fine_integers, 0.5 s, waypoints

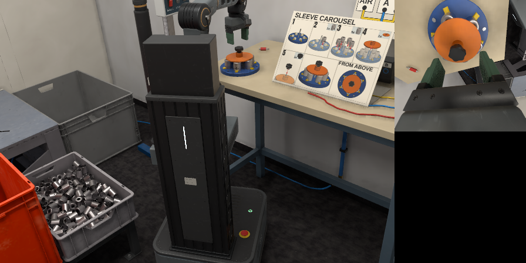R 366 -79 997, 0 0 -100, -76 64 0, 70. Base. Camera -1342 -443 1543, 82 29 -50, 28 -96 -9
36629,-7905,99703,-13233,28484,-22,6999,0,0,0

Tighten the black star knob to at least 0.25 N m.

34071,-7262,102723,-13261,28483,-7,6999,2,1,-1
